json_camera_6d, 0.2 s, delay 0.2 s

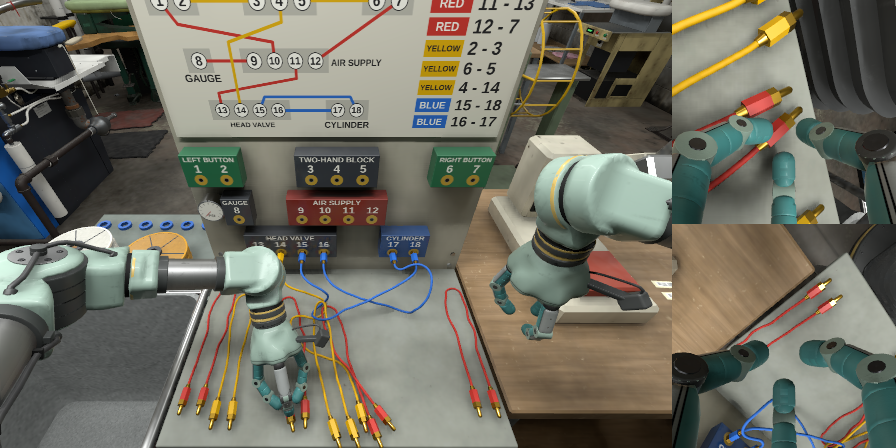R 291 138 504, 13 72 68, -93 33 -17, 27, tips 0 -21 147, 19 11 147, -19 11 147. L -86 314 583, 18 98 11, 25 6 -97, 21, tips 0 19 147, 16 -9 147, -16 -9 146. Base. Head 0 40. Camera 1532, 0 -76 -65
{"right": {"position": [0.291, 0.138, 0.504], "rotation": [0.344, 0.614, -0.710, -0.930, 0.327, -0.167], "gripper": 0.027, "thumb": [0.000, -0.021, 0.147], "index": [0.019, 0.011, 0.147], "middle": [-0.019, 0.011, 0.147]}, "left": {"position": [-0.086, 0.314, 0.583], "rotation": [0.951, -0.202, 0.233, 0.249, 0.059, -0.967], "gripper": 0.021, "thumb": [0.000, 0.019, 0.147], "index": [0.016, -0.009, 0.147], "middle": [-0.016, -0.009, 0.146]}, "base": [0.000, 0.000, 0.000], "head": [0.002, 0.703]}

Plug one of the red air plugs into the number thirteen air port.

{"right": {"position": [0.291, 0.138, 0.504], "rotation": [0.344, 0.614, -0.710, -0.930, 0.327, -0.167], "gripper": 0.027, "thumb": [0.000, -0.021, 0.146], "index": [0.019, 0.011, 0.146], "middle": [-0.019, 0.011, 0.147]}, "left": {"position": [-0.086, 0.329, 0.593], "rotation": [0.952, -0.202, 0.232, 0.247, 0.052, -0.968], "gripper": 0.023, "thumb": [0.000, 0.019, 0.147], "index": [0.017, -0.009, 0.147], "middle": [-0.017, -0.010, 0.147]}, "base": [0.000, 0.000, 0.000], "head": [0.002, 0.703]}
